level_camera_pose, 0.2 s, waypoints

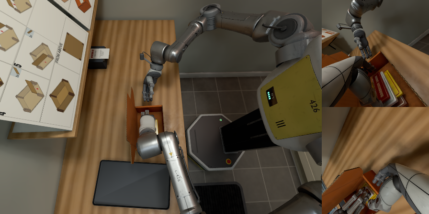R -45 691 303, -1 21 -98, -36 91 20, 48, tips 13 19 134, 25 83 136, 6 83 136, -11 84 132. L -38 735 161, -9 100 2, 8 2 -100, 104, tips 9 10 133, 25 -108 136, 7 -112 135, -11 -113 132. Base. Camera 814, 3 94 34, 100 -3 0
R489673326499521402464591520048t500500500i500500500m500500500r500500500 L490684290491600502508502400104t500500500i500500500m500500500r500500500 B500500500

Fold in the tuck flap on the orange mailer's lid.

R488657326500515401536592514054t500497500i500503500m500503500r500503500 L494671278497600507532508405089t502490501i500503499m500509500r500508500
